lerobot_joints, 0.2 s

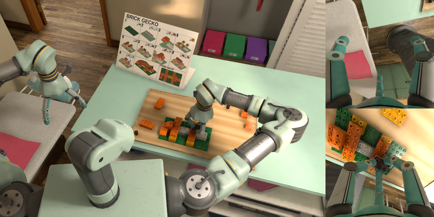R joints 97 64 -102 119 -121 94 -42, 437 -314 83, 8 4 -100, -37 -93 -7, 24, tips 0 -18 145, 19 8 147, -20 9 147. L joints 108 45 -89 109 -116 122 -67, 451 218 234, 0 0 -100, 0 -100 0, 142, tips 0 82 147, 71 -41 147, -71 -41 147. Torso joints 370. Base. Camera -209 -106 970, 65 -6 -76, -7 -100 2
{"right_j1.pos": 97.2, "right_j2.pos": 63.7, "right_j3.pos": -102.1, "right_j4.pos": 118.6, "right_j5.pos": -121.0, "right_j6.pos": 94.1, "right_j7.pos": -41.5, "right_grip.pos": 17, "right_thumb_x.pos": 0.0, "right_thumb_y.pos": -18.0, "right_thumb_z.pos": 145.3, "right_index_x.pos": 18.8, "right_index_y.pos": 8.3, "right_index_z.pos": 146.6, "right_middle_x.pos": -19.5, "right_middle_y.pos": 8.7, "right_middle_z.pos": 146.7, "left_j1.pos": 108.4, "left_j2.pos": 45.1, "left_j3.pos": -89.3, "left_j4.pos": 108.8, "left_j5.pos": -115.6, "left_j6.pos": 122.3, "left_j7.pos": -67.2, "left_grip.pos": 100, "left_thumb_x.pos": 0.0, "left_thumb_y.pos": 82.0, "left_thumb_z.pos": 146.6, "left_index_x.pos": 71.1, "left_index_y.pos": -41.0, "left_index_z.pos": 146.5, "left_middle_x.pos": -71.1, "left_middle_y.pos": -41.0, "left_middle_z.pos": 146.5, "t1.pos": 370.1, "forward.pos": 0.0, "left.pos": 0.0, "turn_left.pos": 0.0}

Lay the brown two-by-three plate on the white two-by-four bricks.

{"right_j1.pos": 95.2, "right_j2.pos": 56.7, "right_j3.pos": -99.8, "right_j4.pos": 118.9, "right_j5.pos": -122.3, "right_j6.pos": 92.5, "right_j7.pos": -33.6, "right_grip.pos": 6, "right_thumb_x.pos": 0.0, "right_thumb_y.pos": -14.8, "right_thumb_z.pos": 143.9, "right_index_x.pos": 8.4, "right_index_y.pos": 4.7, "right_index_z.pos": 142.3, "right_middle_x.pos": -9.3, "right_middle_y.pos": 5.4, "right_middle_z.pos": 142.4, "left_j1.pos": 108.4, "left_j2.pos": 45.1, "left_j3.pos": -89.2, "left_j4.pos": 109.0, "left_j5.pos": -115.5, "left_j6.pos": 122.3, "left_j7.pos": -67.0, "left_grip.pos": 100, "left_thumb_x.pos": 0.0, "left_thumb_y.pos": 82.0, "left_thumb_z.pos": 146.6, "left_index_x.pos": 71.1, "left_index_y.pos": -41.1, "left_index_z.pos": 146.5, "left_middle_x.pos": -71.1, "left_middle_y.pos": -41.0, "left_middle_z.pos": 146.5, "t1.pos": 370.1, "forward.pos": 0.0, "left.pos": 0.0, "turn_left.pos": 0.0}
